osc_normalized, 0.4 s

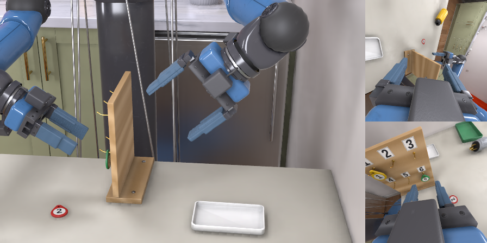R 493 -111 120, 24 82 -53, 94 -33 -8, 47. L 612 69 222, -18 -73 -66, -18 -63 75, 94. Camera 1451 -13 590, -90 10 -42, 11 99 0

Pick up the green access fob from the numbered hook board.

[0.024, 0.068, -0.022, 0.148, -0.157, 0.181, 0.01, 0.000, 0.000, 0.000, 0.000, 0.000, 0.000, -1.00]
